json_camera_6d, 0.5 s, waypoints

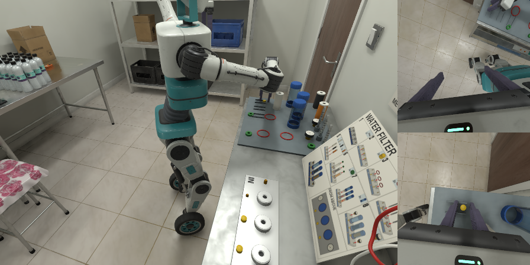R 405 -205 1276, 12 60 79, 94 18 -28, 36. L 47 -572 1206, 3 80 59, 20 58 -79, 128. Base. Camera 633, -3 -80 -59
{"right": {"position": [0.405, -0.205, 1.276], "rotation": [0.311, -0.781, 0.542, 0.943, 0.179, -0.282], "gripper": 0.036}, "left": {"position": [0.047, -0.572, 1.206], "rotation": [0.979, -0.146, 0.145, 0.204, 0.576, -0.792], "gripper": 0.128}, "base": [0.000, 0.000, 0.000]}

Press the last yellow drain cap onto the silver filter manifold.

{"right": {"position": [0.405, -0.203, 1.277], "rotation": [0.314, -0.779, 0.542, 0.941, 0.182, -0.284], "gripper": 0.000}, "left": {"position": [0.047, -0.572, 1.206], "rotation": [0.978, -0.146, 0.145, 0.204, 0.575, -0.792], "gripper": 0.128}, "base": [0.000, 0.000, 0.000]}
